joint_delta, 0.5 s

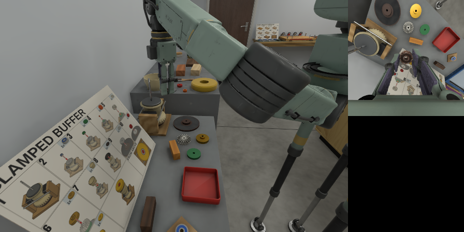R joints -41 111 67 97 65 108 87, 673 -100 257, 1 0 -100, -48 88 -1, 30. Torso joints 612. Camera 620 438 470, 4 -85 -52, -100 -3 -4

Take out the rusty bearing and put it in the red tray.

R303450502682497444538470
